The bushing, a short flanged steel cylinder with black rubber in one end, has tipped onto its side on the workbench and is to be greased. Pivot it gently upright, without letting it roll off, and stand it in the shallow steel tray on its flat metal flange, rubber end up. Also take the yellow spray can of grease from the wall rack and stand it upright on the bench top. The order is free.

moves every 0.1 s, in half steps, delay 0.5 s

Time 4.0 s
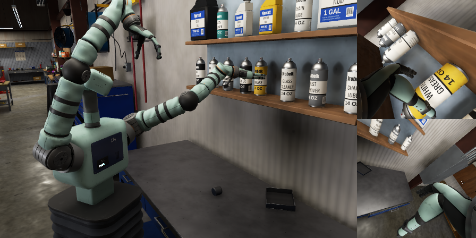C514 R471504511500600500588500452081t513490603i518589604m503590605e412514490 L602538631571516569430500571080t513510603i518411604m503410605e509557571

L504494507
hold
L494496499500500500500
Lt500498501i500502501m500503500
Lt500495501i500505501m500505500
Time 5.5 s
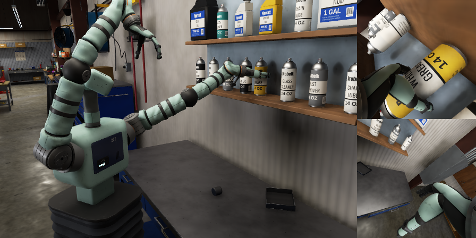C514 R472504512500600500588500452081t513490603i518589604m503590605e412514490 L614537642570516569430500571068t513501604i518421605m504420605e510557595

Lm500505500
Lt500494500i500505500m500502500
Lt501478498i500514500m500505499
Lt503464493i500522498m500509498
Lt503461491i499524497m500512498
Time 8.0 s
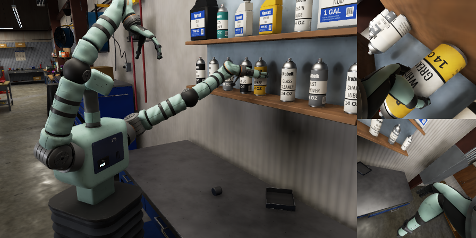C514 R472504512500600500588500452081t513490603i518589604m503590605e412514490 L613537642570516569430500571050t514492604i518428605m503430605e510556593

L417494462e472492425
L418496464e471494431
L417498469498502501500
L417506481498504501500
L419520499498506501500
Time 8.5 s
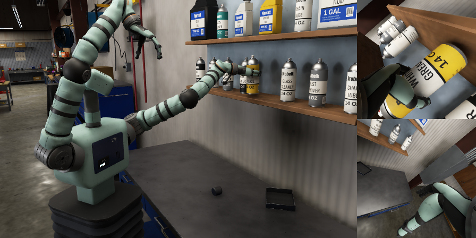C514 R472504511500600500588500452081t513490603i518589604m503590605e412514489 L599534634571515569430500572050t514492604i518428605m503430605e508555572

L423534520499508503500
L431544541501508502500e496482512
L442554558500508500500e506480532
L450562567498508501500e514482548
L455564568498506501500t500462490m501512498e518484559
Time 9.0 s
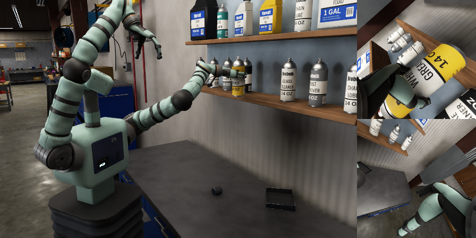C514 R472504512500600500588500452081t513490603i518589604m503590605e412514490 L578535625572515568431500573050t514492604i518428605m503430605e500553554

L460566568498506501500e519486568
L463566566498506501500e519488575
L465568564500506500500e518494581
L467570563501506502500e518500588
L469574560499506503500e515504588
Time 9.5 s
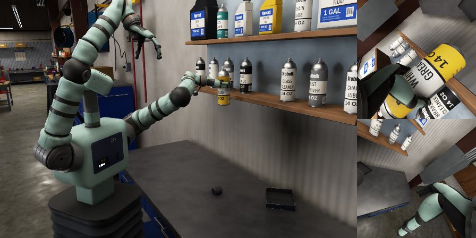C514 R472504512500600500588500452081t513490603i518589604m503590605e412514490 L561550637577515562437500578050t514492604i518428605m503430605e500549558

L474576556498506501500e510508588
L476580553500506500500e507516590
L478582547500506500500e503522588
L479582539e500526583
L481580531499504503500
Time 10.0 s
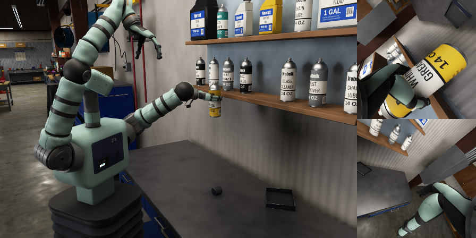C514 R472504512500600500588500452081t513490603i518589604m503590605e412514490 L553568653580515558442500581050t513492604i518428605m504429605e505546579

L487572520499506503500
L489558512
L492536505500502500500
L493512500
hold
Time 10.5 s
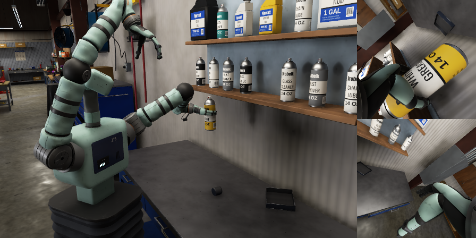C514 R472504512500600500588500452081t513490603i518589604m503590605e412514489 L547595670584515553447501585050t513492604i518428605m504429605e506551603

Lt503462490
hold
hold
hold
L497494499
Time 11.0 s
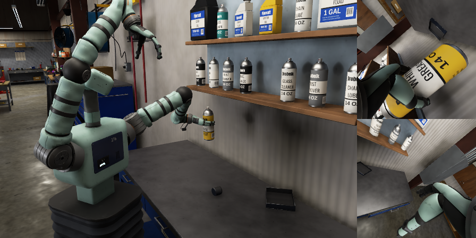C514 R472504512500600500588500452081t513490603i518589604m503590605e412514489 L546610673585515550449500586050t513492604i518428605m504429605e504556615

hold
hold
hold
R493500497 L495496496
R495506496e501512509 L495502496e501512502
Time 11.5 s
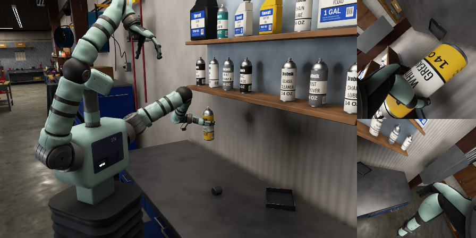C514 R472504512500600500588500452081t513490603i518589604m503590605e412514489 L546609673585515550449500586050t514492604i518428605m504429605e504556615

R495518496e502522511 L496512498e503524501
R495530496e501534509 L496524498e503536498
R495538496e501540506 L496532498501502502500e504544500
R495546496e502544496 L496538498e506550501
R495552496e500544486 L496546498e507552503
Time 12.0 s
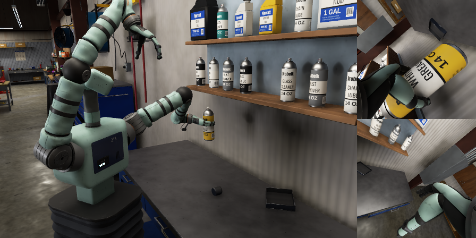C514 R472504512500600500588500452081t513490603i518589604m503590605e412514489 L546610673585515550449500586050t514492604i518428605m504429605e505556615

R495546496e501542494 L496540498e506548501
R495542496e503542501 L496536498e506546501
R493540497e504542502 L494534499498500501500e507544500
R493540497e504542502 L494534499e506544499
R495540496e505542504 L496536498e507546500
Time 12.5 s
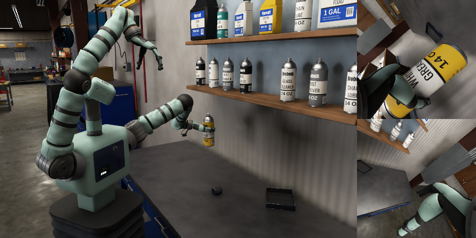C514 R472515512500600500588500452081t513490603i518589604m503590605e412523488 L546621673586516549450499587050t514492604i518428605m504429605e505566615

R495540496e507542503 L496536498e509546499
R495540496501500502500e508542502 L496534498e507546500
R495538496e509542504 L494532499e507544500
R494536499e512542500 L494532499e507542500
R494534499e517542497 L496530498e509542499
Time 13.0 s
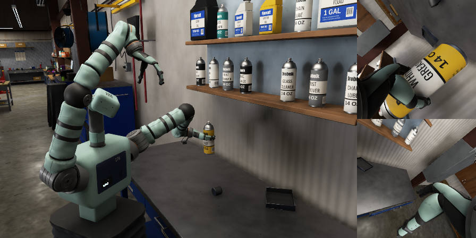C514 R473528511500600500588500452081t513490603i518589604m503590605e412534486 L546633673585516549450500587050t514492604i518428605m504429605e507579615

R495536496e519542493 L496530498e507540500
R499540494e521546492 L494532499e506540501
R508546490501500502500e524548492 L494532499e507542500
R515548486502500503500e526548493 L496532498e509542499
R520550483503500505500e528548492 L496532498e507542500
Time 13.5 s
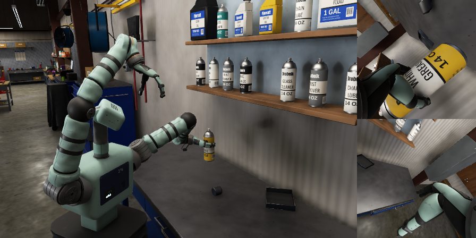C514 R473539511499600500588501452081t513490603i518589604m503590605e414546485 L546645673585516549450500587050t514492604i518428605m504429605e509591615

R522552482503500505500e528548492 L494530499e506540501
R520548483502500503500e526550496 L494528499e507538500
R515538486502500503500e521548511 L494520499e508538497
R508524490e516534514 L493510500e503526498
R500510496e509516506
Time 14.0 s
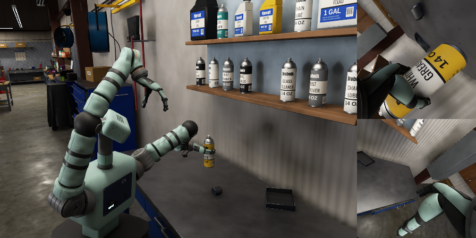C514 R476552509497600501588503452081t513490603i518589604m503590605e419558481 L546656673585516549450500587050t514492604i518428605m504429605e511602615

L493494500
hold
hold
L498496497500500500500
L498498497
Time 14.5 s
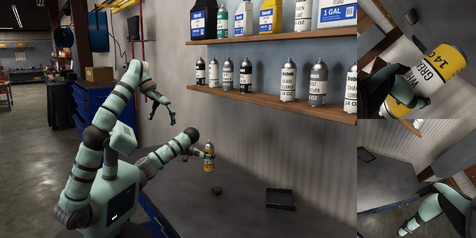C514 R482563506494600503588507452081t513490603i518589604m503590605e425570481 L546662673585516549450500587050t514492604i518428605m504429605e512611615

L496508498
L497522499
L497530499499500503500
L497534499
L496532498499500503500
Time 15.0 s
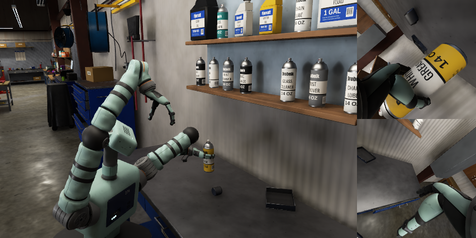C514 R481563506494600503588507452081t513490603i518589604m503590605e425571481 L546662673586516549450500587050t514492604i518428605m504429605e512611615

L496526498
L496516498
L496510498t501469493i499520498m499510498
Lt500488499i500508500m500504499
L496500498t501500500i501500500m501500500
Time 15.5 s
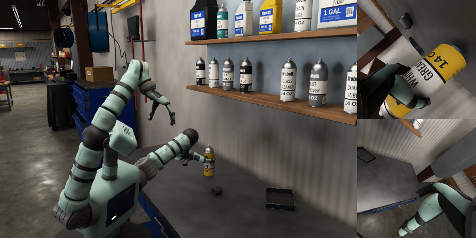C514 R482563506494600503588507452081t513490603i518589604m503590605e425571481 L546671673585517549450500587050t514492604i518428605m504429605e512614618

Lt501501500i501499500m501499500
Lt501501500i500498500m501498500
Lt501501500i500498500m500497500
Lt501504500i500495500m500495500
Lt501511500i500491500m499490500
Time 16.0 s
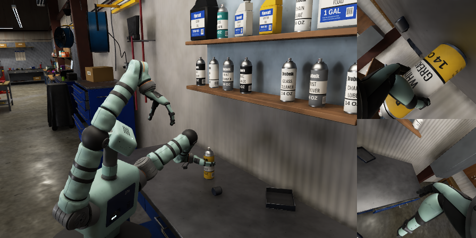C514 R481563506494600503588507452081t513490603i518589604m503590605e425571481 L546675673585517549450500587051t513492604i518427605m504429605e511616621

Lt500514499i500489500m499486500
Lt500510500i499493500
Lt499505500i499496500m500494500
hold
hold
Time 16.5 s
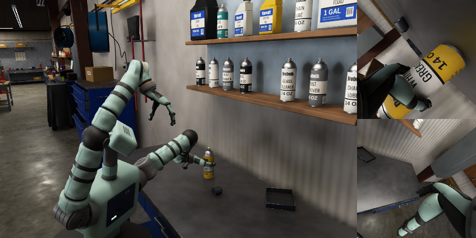C514 R482563506494600503588507452081t513490603i518589604m503590605e425571481 L547676673585518549450499587058t513496604i518424605m505426605e511616621

Lt500499500
hold
hold
Li501501500
hold
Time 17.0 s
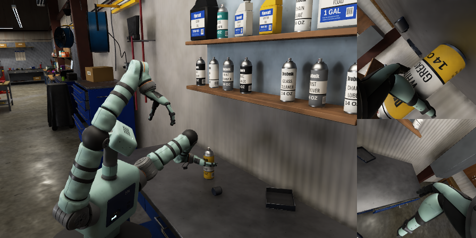C514 R482563506494600503588507452081t513490603i518589604m503590605e425571481 L546675673585518549450499587080t513509604i517412605m504412605e511616621

hold
L482492490i500499500
L464488480t500502499i500497499m500498500
L452484473
L445482468498500501500t500494501i499504501m500503500
L448482466497498507500t500492501i500505500m500505500
L460484466494498513500i500503500
L474486467489500521500i500500499m500505500
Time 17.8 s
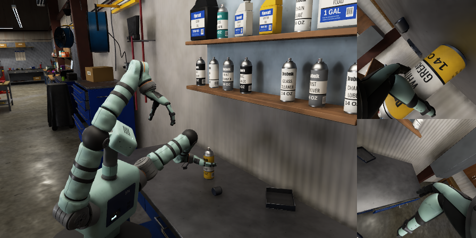C514 R482563506494600503588507452081t513490603i518589604m503590605e425571481 L545675673585518549450499587080t513508604i518413605m504412605e511615621

L486490466486500527500i500498498m500505500
L494492468486498530500i500497498
L501492468484498531500i500496498
L503492467482498532500t500496501i500495499
L504492469484496534500t499500500i500494498
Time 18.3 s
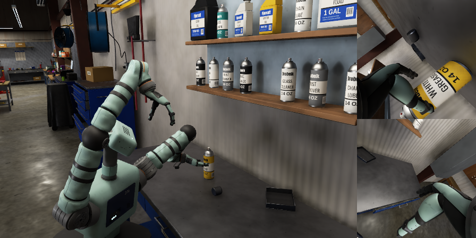C514 R481563506494600503588507452081t513490603i518589604m503590605e425571481 L533672665584522550449499586074t513504604i518419607m504415605e509608617

L509494469484496534500i500497498
L510494468484498534500t500502500i500499499
L511494469482498532500t500501500i500499499
L514494470482498532500
L517494471484498531500i500497498
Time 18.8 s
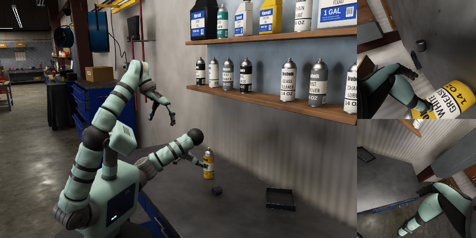C514 R482563506494600503588507452081t513490603i518589604m503590605e425571481 L532671655571554546448497585068t513501604i517420607m504420605e518610600

L519496469482498532500t500497500i500494498m500501500e507516465
L520496468484498534500t500489501i500499500m500504500e504510472
L521496470484498534500t501481500i500505501m500507500
L523498469482498532500t501481500i500508501
L526500470482498532500t500509499i501499498m499497500e503508489
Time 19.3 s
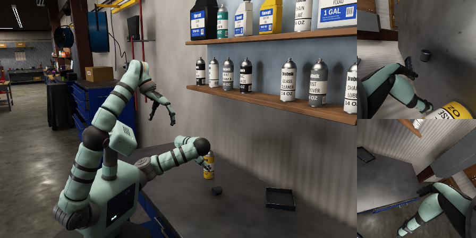C514 R482563506494600503588507452081t513490603i518589604m503590605e425571481 L535671646548580536447493584068t513501604i517421607m504420605e525618585

L529500470484498531500e500500496
L529500470482498532500e500500500
L529502470482498532500i500497499e500498507
L531504471482498532500e501500516
L532506473482498532500t500501500e500502523
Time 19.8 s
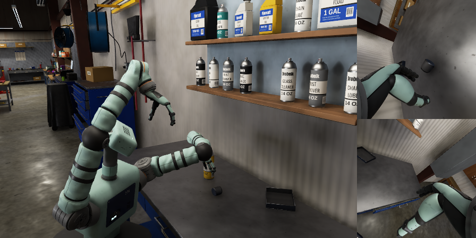C514 R482563506494600503588507452081t513490603i518589604m503590605e425571481 L540672637518596522448490585048t513486605i517424608m504426605e526622578

L531508474484498531500e502502529
L530512472483498529500e500504538
L528514473481500531500e500510545
L520518476483500529500e504520547
L513524480485500528500
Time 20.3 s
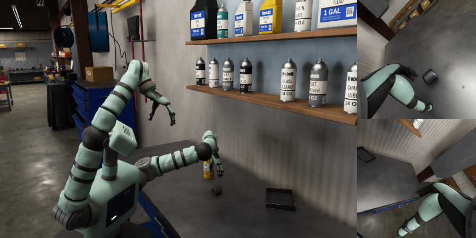C514 R482563506494600503588507452081t513490603i518589604m503590605e425571481 L549674629486599506450488586068t513501604i518420605m503421605e526621579

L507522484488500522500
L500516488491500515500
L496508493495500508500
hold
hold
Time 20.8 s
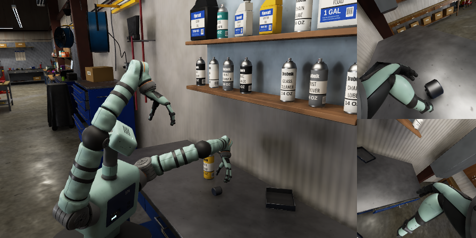C514 R482563506494600503588507452081t513490603i518589604m503590605e425571481 L556678621456589490453487587068t513501604i518420605m503421605e526623590

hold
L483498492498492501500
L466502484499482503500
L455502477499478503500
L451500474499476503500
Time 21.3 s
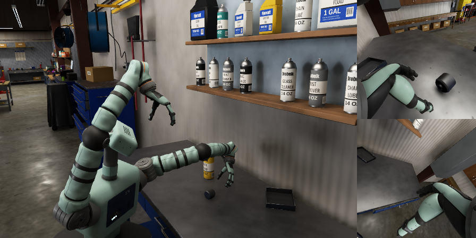C514 R482563506494600503588507452081t513490603i518589604m503590605e425571481 L557682618445582484455487588068t513501604i518420605m503421605e526628595

L456500478499476503500e499488465
L466500484500482504500e498488478
L480498491499490503500e498492489
hold
hold
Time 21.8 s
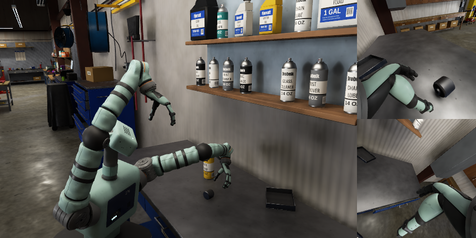C514 R482563506494600503588507452081t513490603i518589604m503590605e425571481 L553683616446581478447487584068t513501604i518420605m503421605e527626588

hold
L489504493506500501500
L479514489509498504500
L474524485509498504500
L473528486508498502500t500497500i500503500m500502500
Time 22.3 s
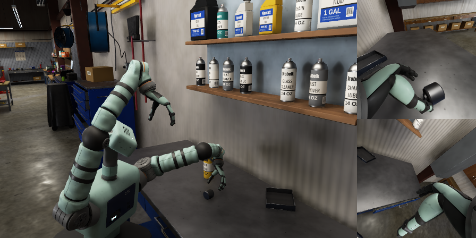C514 R482563506494600503588507452081t513490603i518589604m503590605e425571481 L544684611448580469435487574068t513501604i518420605m503421605e526623582

L474528488506498501500t500493501i500504501
L476526489t500498500i500502500
L481520493501500502500
L487512494
L492504495
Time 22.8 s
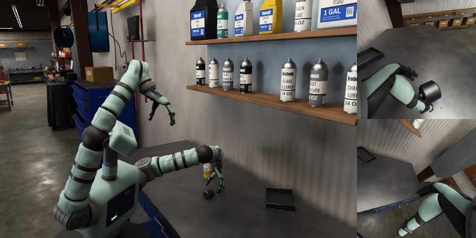C514 R482563506494600503588507452081t513490603i518589604m503590605e425571481 L541688609447580473434481573068t513501604i518420605m503421605e527626577

hold
hold
L497496499t500497500i500503500m500503500
Lt500495500i500505500m500505500
Lt500495500i500505500
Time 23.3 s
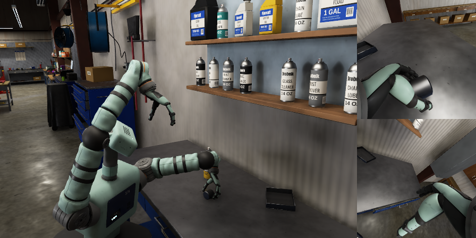C514 R482563506494600503588507452081t513490603i518589604m503590605e425571481 L536695607446580474434479572063t513499604i518423605m503423605e528631572

Lt500495500i500505500m500505500
Lt500495500i500505500m500505500
Lt500495500i500505500m500505500
Lt500495500i500505500m500505500
Lt500495500i500499500m500505500
Lt500501500i500499500m500505500
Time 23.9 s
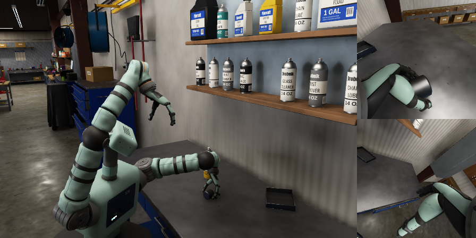C514 R482563506494600503588507452081t513490603i518589604m503590605e425571481 L536695607446580474434479572057t513496604i518426605m503426605e528631572

Lt500494500i500504500m500502500
Lt501480497i500514498m501506498
Lt503467491i499522495m501510497
Lt503464488i499524494m501512496
Lt504464488i499525494m500514496
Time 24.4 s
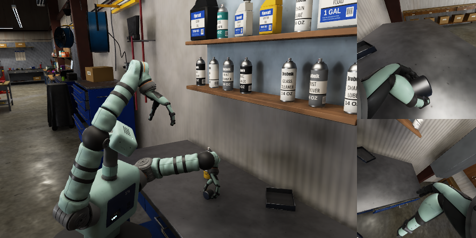C514 R482563506494600503588507452081t513490603i518589604m503590605e425571481 L536695607446580474434479572045t513490604i518432605m503433605e528631572

hold
hold
hold
hold
hold
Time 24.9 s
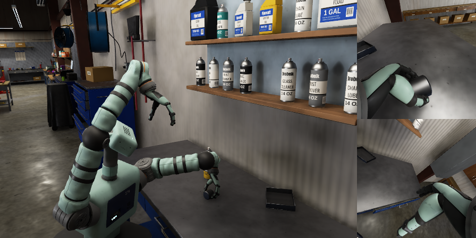C514 R482563506494600503588507452081t513490603i518589604m503590605e425571481 L536695607446580474434479572041t513487604i517433605m504434605e528631572

hold
L498496501
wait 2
L496492498505506492500
L494490494510512486500
L492490491514516482500
L489488490517518478500
L489488490517520475500
